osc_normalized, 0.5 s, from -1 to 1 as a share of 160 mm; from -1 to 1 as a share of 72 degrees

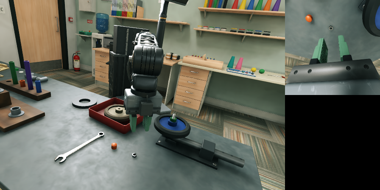R 557 -233 110, 0 0 -100, 19 98 0, 29. Base. Camera 905 -418 366, -82 43 -38, 42 90 11

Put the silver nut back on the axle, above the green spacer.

[0.007, -0.044, -0.357, 0.000, 0.000, 0.000, 0.39, 0.000, 0.000, 0.000]
